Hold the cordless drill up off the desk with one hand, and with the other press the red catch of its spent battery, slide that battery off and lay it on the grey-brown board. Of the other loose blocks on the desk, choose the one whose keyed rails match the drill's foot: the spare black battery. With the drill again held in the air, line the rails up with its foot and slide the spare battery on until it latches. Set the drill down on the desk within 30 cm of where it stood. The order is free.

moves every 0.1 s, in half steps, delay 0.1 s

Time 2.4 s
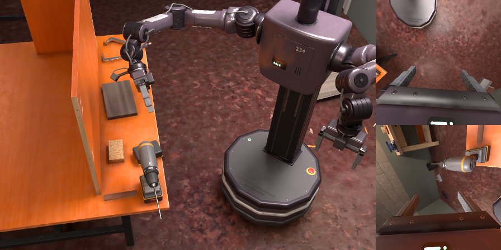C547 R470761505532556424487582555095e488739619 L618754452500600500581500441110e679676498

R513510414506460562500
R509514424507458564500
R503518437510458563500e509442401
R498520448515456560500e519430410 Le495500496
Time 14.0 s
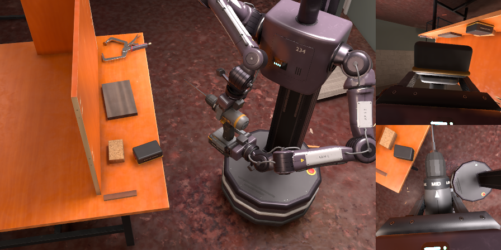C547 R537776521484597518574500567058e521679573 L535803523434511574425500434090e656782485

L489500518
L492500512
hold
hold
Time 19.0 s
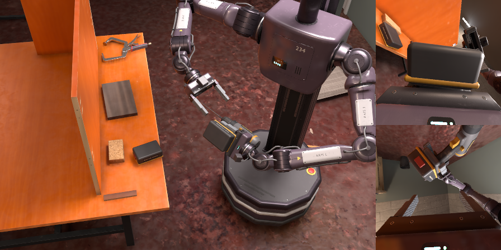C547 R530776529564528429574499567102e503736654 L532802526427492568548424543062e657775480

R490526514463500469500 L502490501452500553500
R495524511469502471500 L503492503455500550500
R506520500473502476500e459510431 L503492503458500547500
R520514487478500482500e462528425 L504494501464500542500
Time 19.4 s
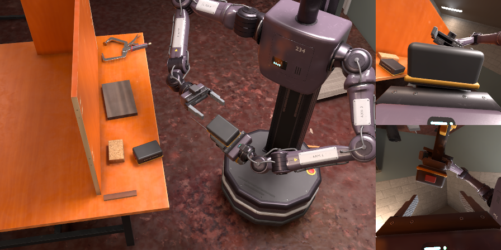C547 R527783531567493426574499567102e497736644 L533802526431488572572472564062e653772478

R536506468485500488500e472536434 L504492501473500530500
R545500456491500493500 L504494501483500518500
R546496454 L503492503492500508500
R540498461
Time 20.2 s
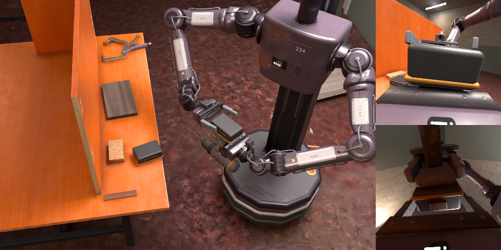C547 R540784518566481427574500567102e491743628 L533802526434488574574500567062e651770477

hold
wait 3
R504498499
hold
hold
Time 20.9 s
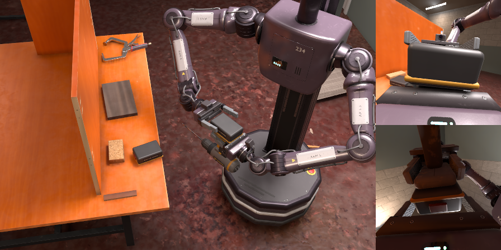C547 R540784517566481427574500567102e491744627 L533802526434488574574500567062e651770477

R504498499
R512498493499500502500
R521498485499500504500
R526498480499502504500
R526498480499502504500
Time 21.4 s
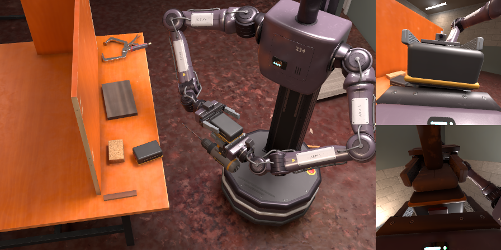C547 R543784515566481427574501567102e490744625 L533802526434488574574500567062e651770477

R520498487499500504500
R520496489
R517496492
hold
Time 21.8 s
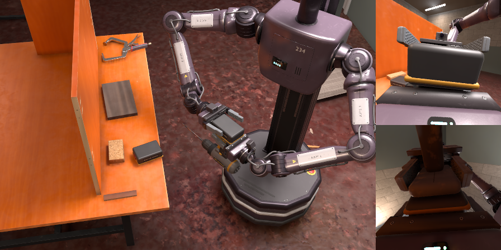C547 R545785513566483427574503567102e490745623 L534802525434487574575501567062e652770477

R512496495498500499500
hold
R512494495498500499460
R513494497496500499460
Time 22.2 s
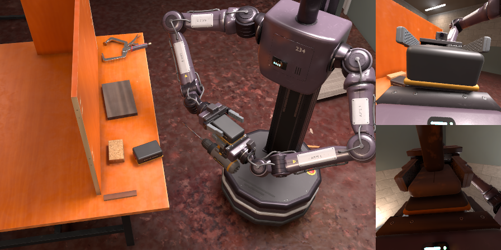C547 R545785512566484427574503567102e490744623 L534802524434487574574500567062e652770477

R513494497496500499460
hold
R512494495496500499460
R512494495496500499460
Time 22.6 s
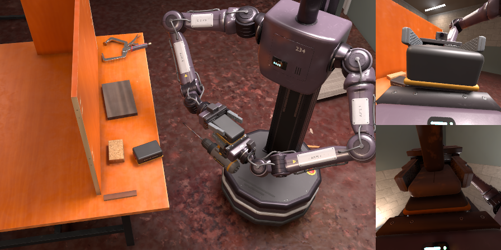C547 R545785512566484427574503567075e490744623 L534802525434487574574501567062e652770477

R512494495496500499490
R512494495496500499490
R512492495497500497490
R515486492
R517478490
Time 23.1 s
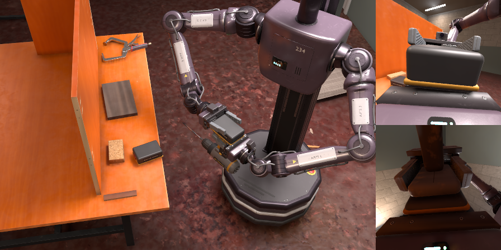C547 R545785512566484427574503567074e490744623 L534802524434487574574500567062e652770477

R519468491e495494486
R519462491
R519456491495500496500
R521452491
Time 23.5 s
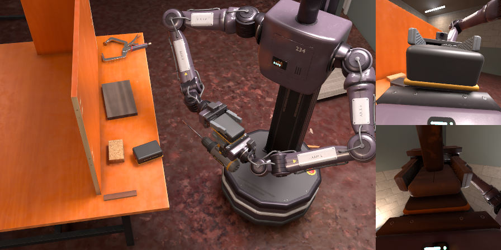C547 R545783512566486426574503567074e490742625 L534800524434485574575501566062e652770476

R521450491
R521450491
hold
hold
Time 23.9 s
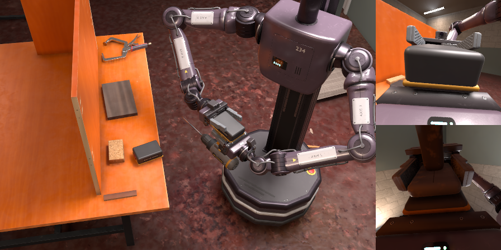C547 R546777512566483427574503567074e490741625 L533801525434487574574501567062e652770477

hold
hold
R492504512496500499500
R484512520495498496500
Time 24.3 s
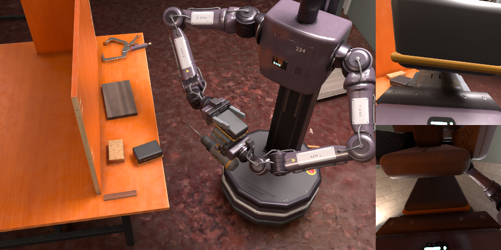C547 R547776511566482427574503567074e490742625 L533802526434488574574500567062e651770476

R481516524493498494500
R479516523493498494500
R482516522493498496500
R483514522493498496500
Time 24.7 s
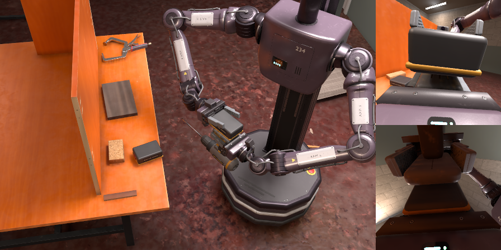C547 R542780516566477429574503568074e490744626 L533802526434488574574500567062e651770476

R487512517
R491508512497500497500
R495504509
hold
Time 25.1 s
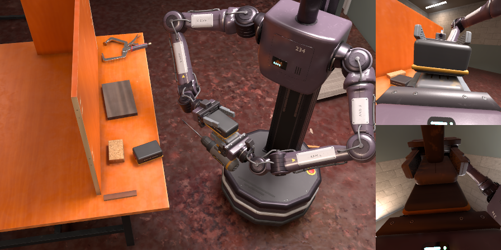C547 R539782519566472430573503568074e491746626 L533803526433490574574500567062e651770476

hold
hold
R501506502499500502520
hold
hold
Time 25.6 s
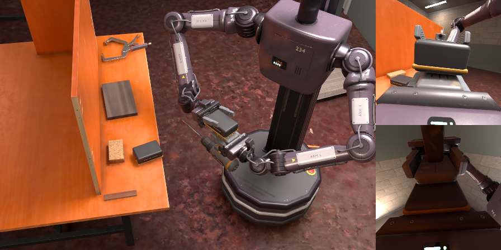C547 R539782519566471430573503568074e491746626 L533803526433490574574501567062e651770476

hold
hold
R504498501
R501498502503500503500
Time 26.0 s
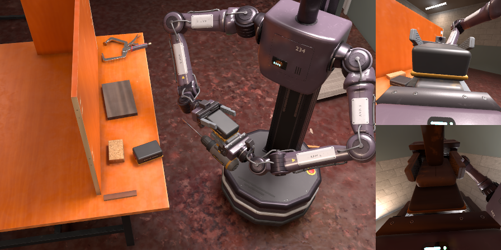C547 R538783520566472430573503568094e491747626 L533802526434488574574500567062e651770476

R495500509509500507500
R495506509515502514500
R502512501527502524500
R507514496535502532500
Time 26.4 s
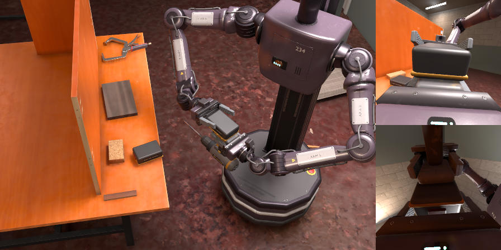C547 R537784521567484428574503567094e492740633 L533802526434489574574500567062e651770476

R512518495538502535500
R512520495540502536500
R510520494541502538500
R507520496541502538500
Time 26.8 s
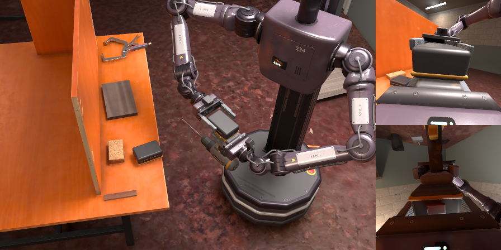C547 R539789519565523427574503567094e494734639 L533802526434489574574500567062e651770476

R507520498540502536500
R506516500533502530500
R504510501523502521500
R504504501513500512500
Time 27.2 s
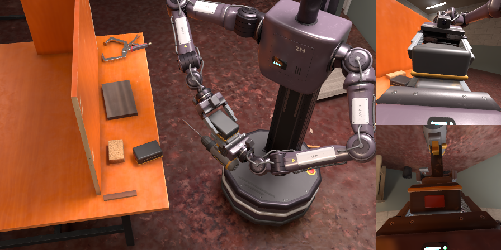C547 R540793518554556437575504567094e492731635 L533802526433488574574500567062e651770476

hold
hold
hold
R504498501500500500460
R504498501500500500460
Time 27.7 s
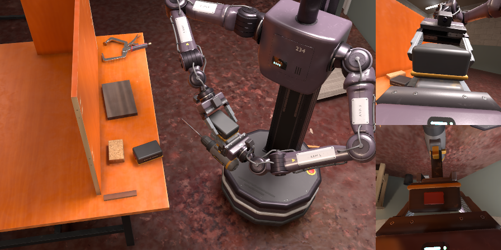C547 R540793518552560439574503567094e492731633 L533802526434489574574500567062e651770476

R502498501499500502460
hold
R504498501500500500460
R504498501500500500490
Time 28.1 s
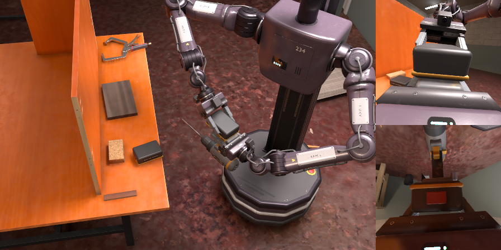C547 R540793518552560439574504567075e492731633 L533802526434489574574500567062e651770476

R501490504500500500490
R495476511500500500490
R482464522500502500500
R468460535498506499500
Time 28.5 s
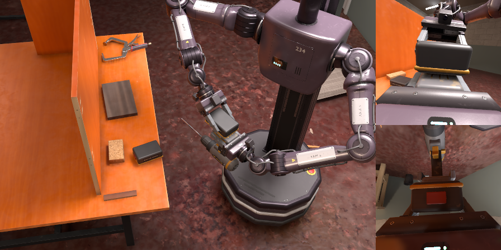C547 R537789521551560439575503566074e493731638 L533802526434488574574500567062e651770476

R450466544498514499500
R435480555498520499500
R423490560498526499500
R417498560498532499500e562526575
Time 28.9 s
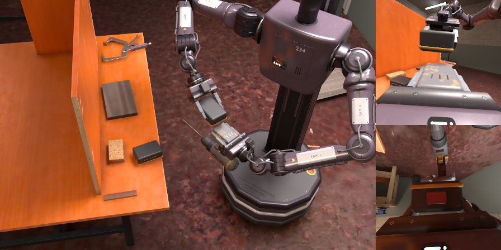C547 R523785532542559431584504554074e505734656 L533802526434489574574500567062e651770476

R415500560498534499500e567524566
R415502562498534499500e566522555
R414502564498532499500e564514547
R414502564498534499500e556514536
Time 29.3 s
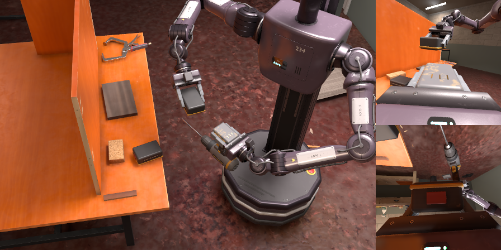C547 R503786546523558422595504531074e520739669 L533802526434488574574500567062e651770476

R414502564498534499500e550514528
R415504562498534501500
R417512562498532501500
R419520561498532499500
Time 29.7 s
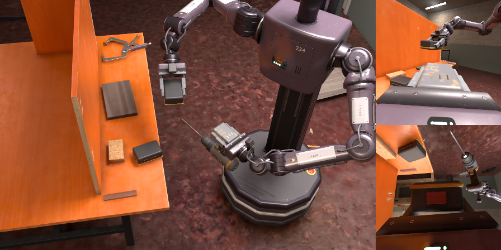C547 R484788560502556417600504506074e532741675 L533802526434488574574500567062e651770477

R421532559498532499500e521510508
R424540558498530499500e513514504
R426546558498530499500e508510502
R426548558498530499500e501514498
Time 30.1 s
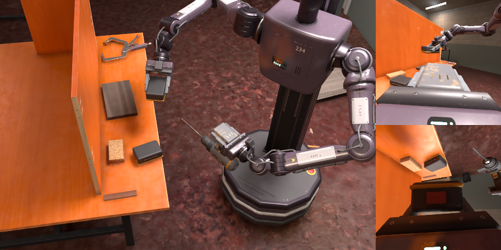C547 R465797573483555418598503482074e536743677 L533802526433488574574500567062e651770476

R426548558498528499500
R426546558499528502500
R428546559500530500500
R428546559498530499500e488524491
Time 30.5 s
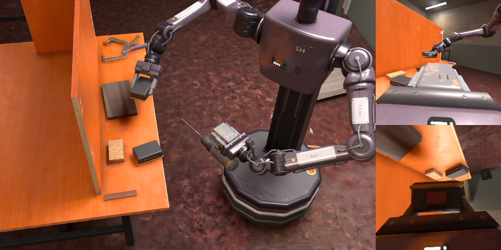C547 R448809586466554423592502461074e535746676 L533802526433489574574500567062e651770476

R426546558498530501500e485528488
R425546560498530499500e480526484
R427546561498530499500
R428546559498530499500
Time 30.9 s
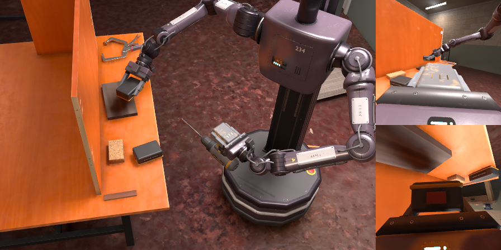C547 R431821599450553432581501441074e532752673 L533802526433489574574500567062e651770476

R433544554500526500500
R444542547500522500500
R459538536499518502500e488548474
R475536524499512502500e504566472
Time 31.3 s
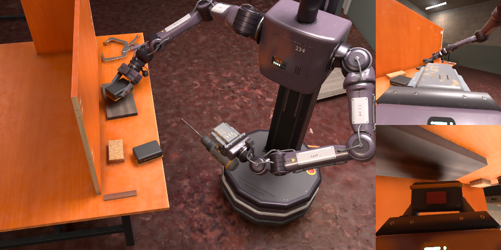C547 R418831610438553442569500428074e527759668 L533802526433489574574500567062e651770476

R491532510500506500500e508566469
R499526502e506554471
R503520497e502536478
R505512497e498522485
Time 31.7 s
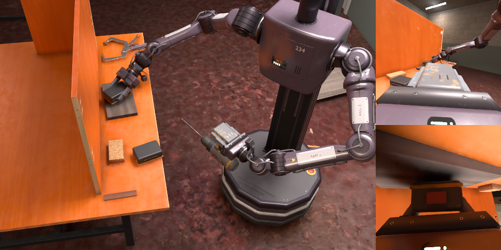C547 R416839611437553443567500426074e529771662 L533802526433488574574500567062e652770476

R504502499e498512491
Re499506496
hold
R502496501498500499500
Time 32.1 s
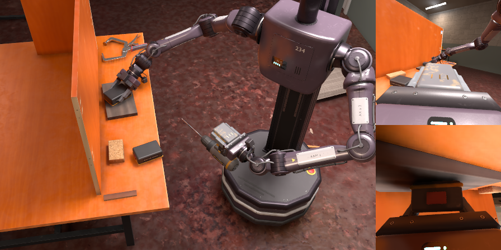C547 R416840611437553443567501426074e530773661 L533802526434488574574500567062e651770476

hold
hold
R502498501499500502520
hold
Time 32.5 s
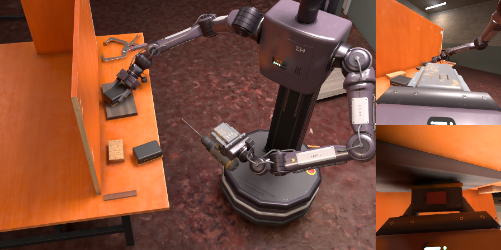C547 R416840610437553443567500426074e530773661 L533802526434488574574500567062e651770476

hold
hold
hold
hold
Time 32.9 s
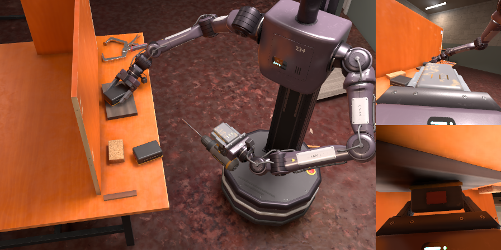C547 R416840610437553443567500426094e530773661 L533802526434488574574500567062e651770476

R507486504
R511466507
R517452507501496498500
R525446499502490499500
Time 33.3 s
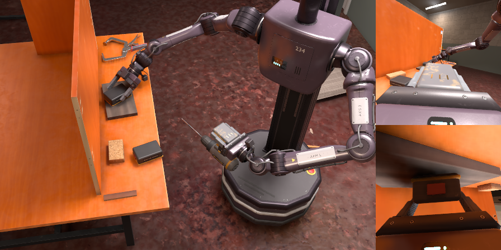C547 R418834612438553442568500427094e532770664 L533802526434488574574500567062e651770476

R531452484506480500500
R538466467511468497500
R544476452514458495500
R547484442516452496500
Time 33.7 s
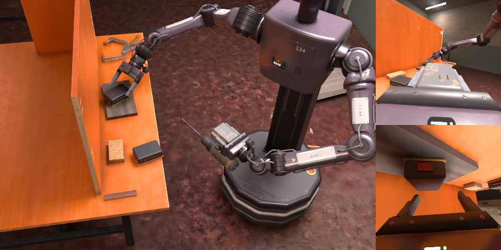C547 R426826605453559434583504444094e529761668 L533802526433488574574500567062e651770476

R549490441518448497500
R551492442518448495500
R551492443518450495500
R550490445518448497500
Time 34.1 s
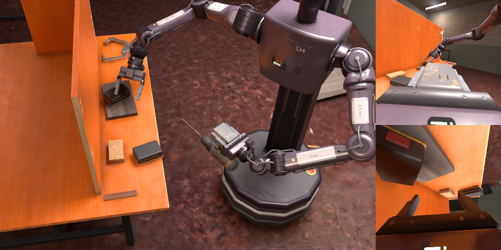C547 R436825592482570431598506481094e517749664 L533802526434488574574500567062e651770476

R550488445516448496500e430434454
R550490447516450494500e430434444
R546492446517450498500e436448437
R540492447515450504500
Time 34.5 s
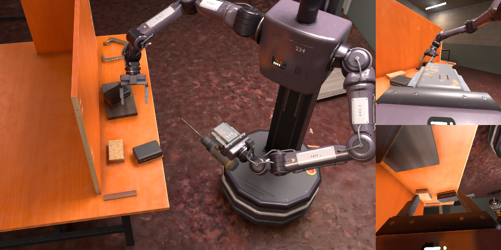C547 R446824579511578439598503521094e503737653 L533802526434488574574500567062e651770476

R533494449512448508500
R526498451511448511500
R521502452510450517500e465488432
R519500453507450519500e470494436
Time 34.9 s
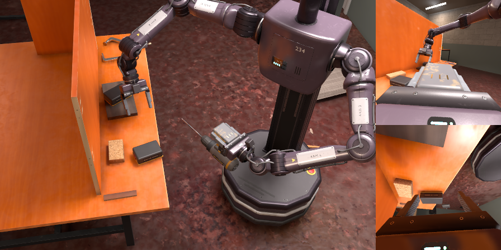C547 R452824568525585454582508557094e494732639 L533802526433488574574500567062e652770476

R519502453508450517500e472498430
R518500451507450519500
R515500452507450519500
R515500454507450519500
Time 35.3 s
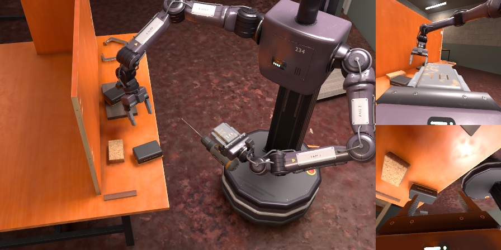C547 R455825557528591469552513585094e489730625 L533802526434488574574500567062e652770476

R515500454509450519500
R513500452509450519500e488494422
R513500452507450519500
R515502452507450519500
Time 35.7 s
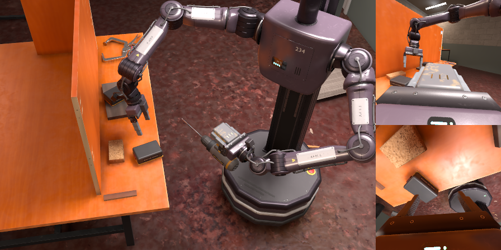C547 R458826546524596485514512598094e487728609 L533802526433488574574500567062e652770476

R513500454507450519500
R511500451507450519500
R510500455508454517500e509502428
R509498461506460514500
